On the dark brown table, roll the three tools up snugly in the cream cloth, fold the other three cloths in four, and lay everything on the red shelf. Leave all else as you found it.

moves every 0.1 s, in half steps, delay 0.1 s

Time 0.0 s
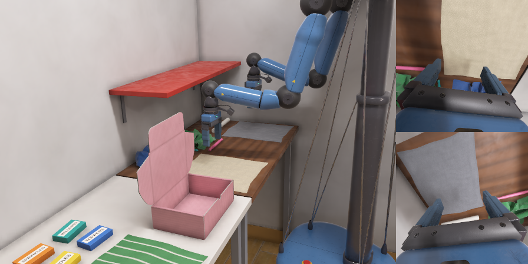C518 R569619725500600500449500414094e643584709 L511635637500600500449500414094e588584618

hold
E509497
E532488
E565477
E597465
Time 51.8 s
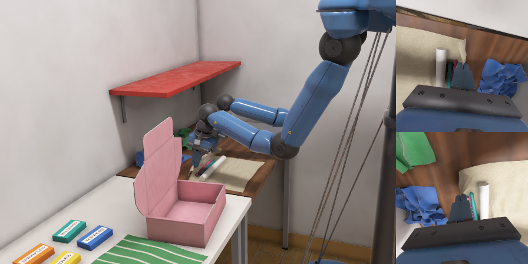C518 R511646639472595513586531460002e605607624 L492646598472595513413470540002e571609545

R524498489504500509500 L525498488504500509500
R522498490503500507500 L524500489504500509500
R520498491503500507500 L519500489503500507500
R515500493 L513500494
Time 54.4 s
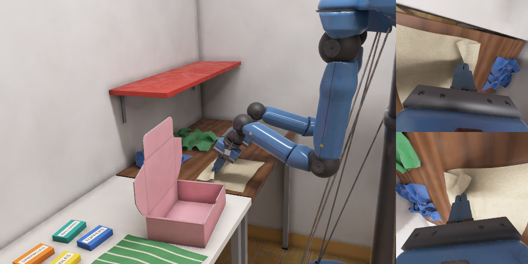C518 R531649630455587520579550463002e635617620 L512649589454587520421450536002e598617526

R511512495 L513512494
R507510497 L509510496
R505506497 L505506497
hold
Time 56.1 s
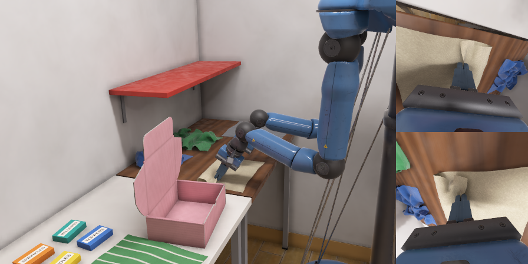C518 R532656629455587521579550464002e637617620 L513656588455587521421450536002e600617524

R484500508 L485500507
R484500508 L483500506
R485500507 L483500506
R485500507 L485500507
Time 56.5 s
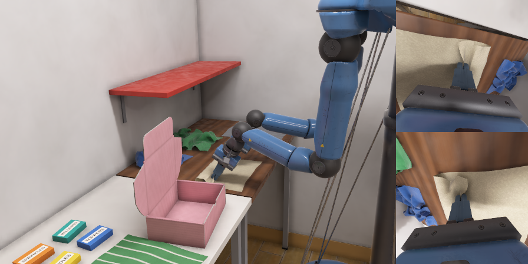C518 R529656631455587521579550463002e634617620 L510656590455587521421450536002e597617527

R485500507 L487500506
R487500506 L489500505
R493500503 L491500504
R496500502
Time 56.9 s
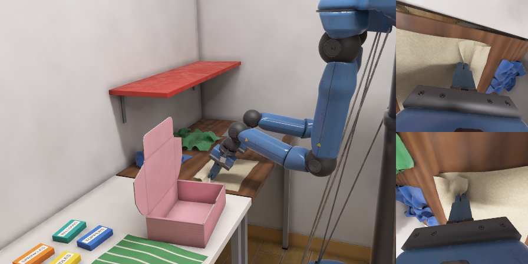C518 R525656632455587521579550463002e631616620 L507656591455587521421450536002e595617529

L498498501
R498498501
hold
R500500500
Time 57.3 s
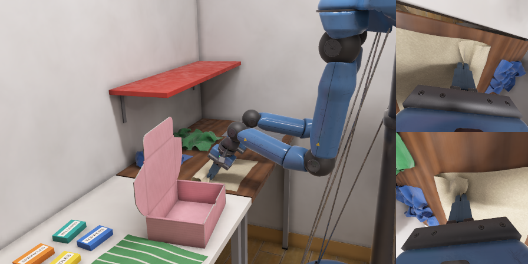C518 R525656632455587521579550464002e630616620 L506656592454587521421450536002e594617529

hold
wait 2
L500502500
R500502500
R500506500 L499504498
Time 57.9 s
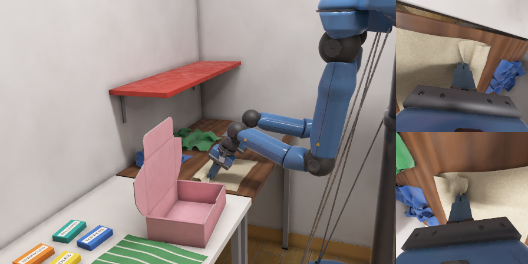C518 R525656632455587521579550463002e631616620 L506656592454587521421450536002e594617529

R500508500500498500500 L499506498
R500506500498498496500 L500506500498498496500
R501506502496500491500 L500506500496498491500
R499506503494500487500 L498506501493500485500
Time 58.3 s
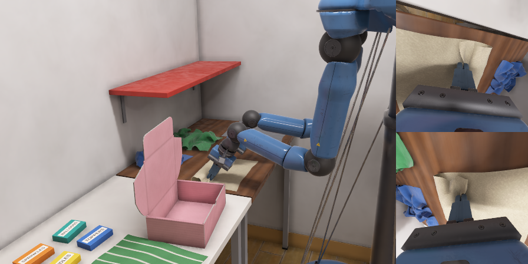C518 R525657632456588520580548464002e629616621 L506657591456587520420451536002e593617530

R497506503494500483500 L498506501492500484500
R497506503493500481500 L496506502492500484500
R497506503492500484500 L496506502492500482500
R498506501492500484500 L498506501492500482500
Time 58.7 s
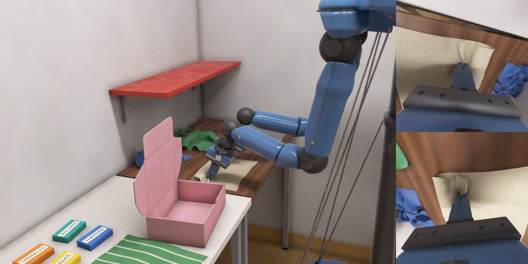C518 R525657632466593516585537462002e622614621 L506657592466593515416463538002e587615534

R498506501492500482500 L498506501492500482500
R499508503492500482500 L496506500492500482500
R499508503492500482500 L496506500492500482500
R498508501492500482500 L498506501492500484500
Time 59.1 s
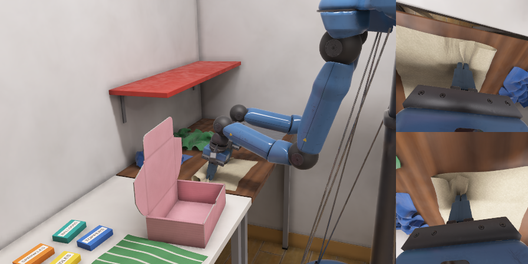C518 R524657632476596511588526460002e617612622 L506658592477597511412474540002e582614538

R499510503493500481500 L498506501492500484500
R499510503493500481500 L496506502492500482500
R499510503492500482500 L496506502492500482500
R499510503492500484500 L498506501492500484500
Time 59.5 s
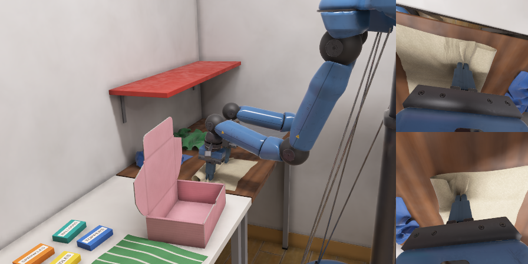C518 R524657632489599506590513459002e609609623 L506658592489599505410488541002e576611542

R499512503493500485500 L497506499494500487500
R499512503495500489500 L497506499496500491500
L498506501495500494500
hold
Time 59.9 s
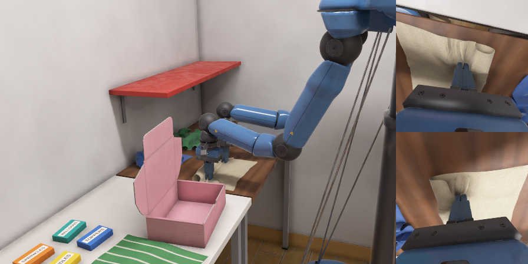C518 R524657633498600501591502459002e604606625 L506658592498600502409498542002e571609545

L498508501499500498500
hold
hold
hold
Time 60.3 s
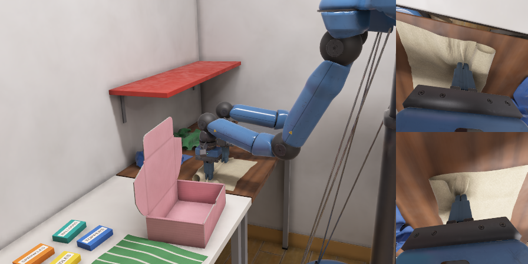C518 R524657633498600501591502459002e604606625 L506658592499600501409499541002e570609545

hold
R500504500 L499500498500500500500
R503498501500500500510 L499494498501500502506
R503498501501500502506 L500494500
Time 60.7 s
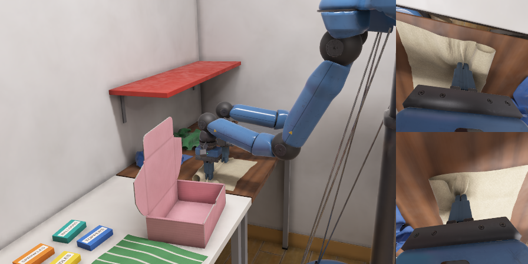C518 R524657632499600501591502459002e604606625 L506658592499600501409499541002e571609545

hold
hold
hold
hold
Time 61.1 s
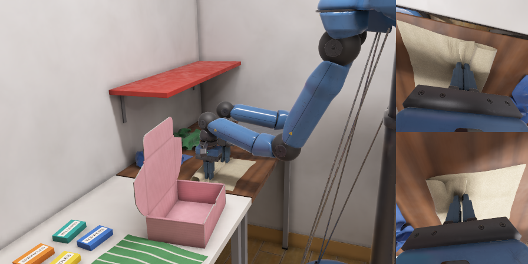C518 R524657633498600501591502459006e605607625 L506657592498600501409498541006e571609545

R500500500500500500506 L500500500500500500506
R505498497502500504500 L505500497502500504500
R511498495503500505500 L509498496503500507500
L509496496
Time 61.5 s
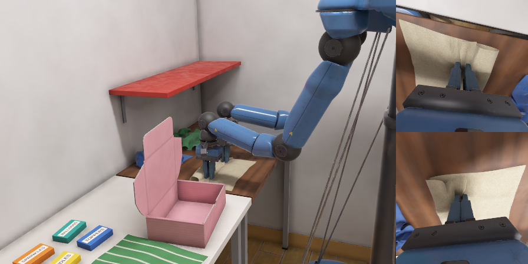C518 R525657632497600501591504459006e606607624 L506657592497600502409497541012e572610544

R502498499501500502500 L504498498
hold
hold
hold
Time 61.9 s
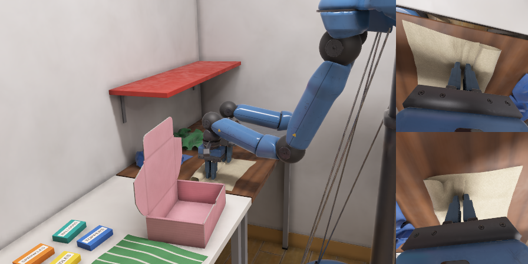C518 R526657632495600502591506459012e608608624 L507657591495600503409495541012e574611543

hold
R504494498501500502500 L504494498501500502500
R505490497502500504500 L504488498502500504500
R505482497503500505500 L505482497503500505500
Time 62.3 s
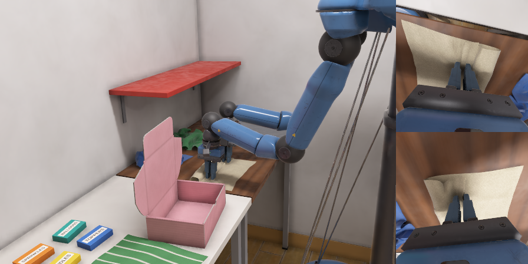C518 R526656632494600503591506459012e609609624 L507656591494600503409494541012e575611543

R503472497503500507500 L504472498503500507500
R494464501 L495464503
R485462507 L484462508501500502503
R478472515499500498500 L473474508499500498500
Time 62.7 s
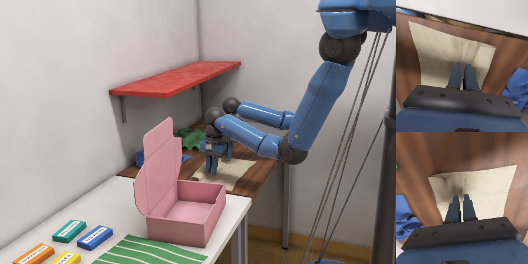C518 R526651632490599504591511459012e609609623 L507650591491599505409490541012e575611542

R476488520498500496503 L469488505497500495500
R476496524497500495500 L468496502497500495494
R480498524497500495500 L468498497497500495500
R487498519 L476498496
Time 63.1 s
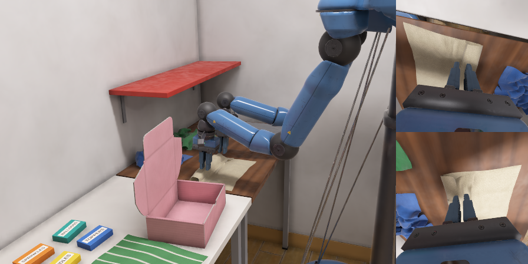C518 R520647636493600503591507459012e601605626 L500647592494600503409493541015e567607546

R492498512499500498503 L486498498
R496498506499500498495 L495498498
L497498499500500500500
hold
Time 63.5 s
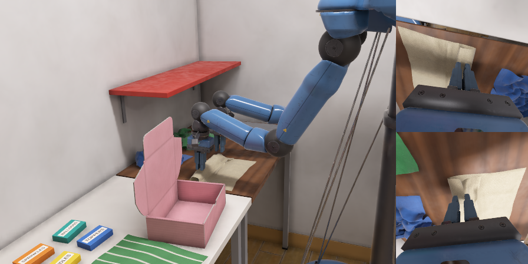C518 R519647639495600502591505459015e599604627 L497647591495600503409494541009e565606547

hold
hold
hold
R500502500 L501502502
R498504501 L499504503
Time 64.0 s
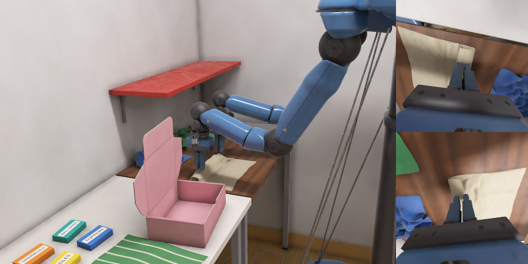C518 R519647639495600502591505459010e599604627 L497647592495600503409494541009e565606547

R496508502 L496508502
R495512503 L495512503
R493512503 L495514503
R493512503 L495512503
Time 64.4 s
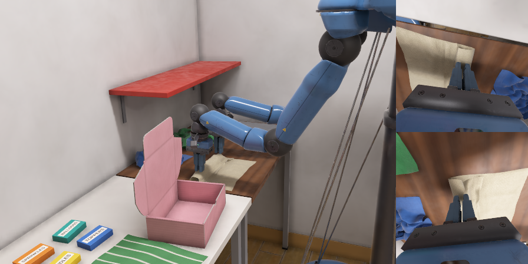C518 R517649639495600502591505459010e598603627 L496649592495600503409494541009e564606547

R495508503 L495508503
R498506501 L497504503
hold
hold
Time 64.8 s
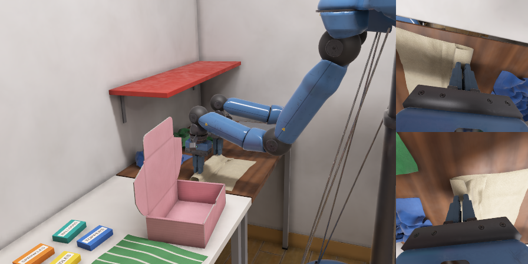C518 R517651640495600502591505459010e598603627 L495651593495600503409494541009e564605548

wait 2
R500502500 L500502500
R500504500
R500504500
R504504498 L504500498
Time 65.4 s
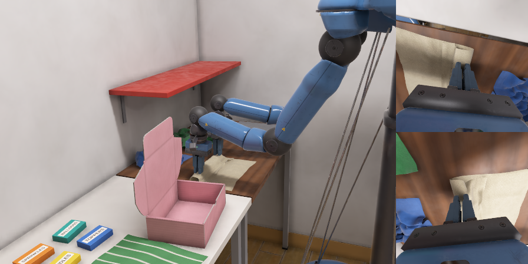C518 R517651640495600502591505459010e598603627 L495651593495600503409494541009e564605548

R507504497 L509502496
R511504495 L511502495
R513504494 L513500494
R513504494 L513502494
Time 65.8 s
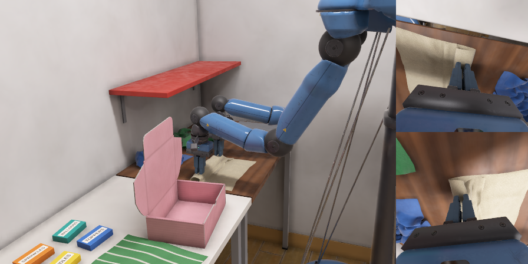C518 R518652639495600502591506459010e600604627 L497651592495600503409494541009e566607547

R514506496 L511502495
R514506496 L511502495
R513506494 L511502495
R513506494 L511502495
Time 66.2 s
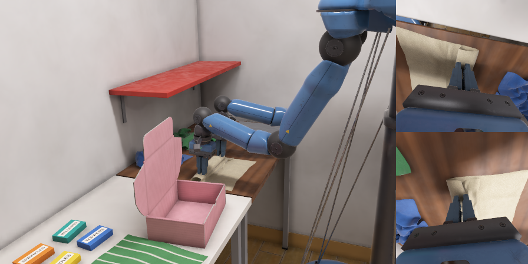C518 R520652638495600502591506459010e602605627 L499651591495600503409494541009e568608546

R513506494 L511500495
R511506495 L507500497
hold
L500500500
